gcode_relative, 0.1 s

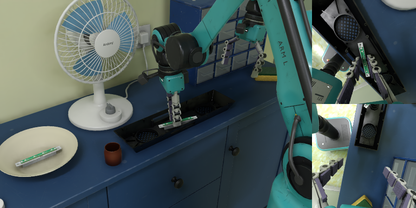R 380 -367 111, 8 23 -97, 95 -32 0, 116. L 462 -93 40, -7 -8 -99, 75 -66 0, 21. Camera 37 644 599, 48 -71 -52, -83 -56 0

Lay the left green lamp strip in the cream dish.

G4 P0
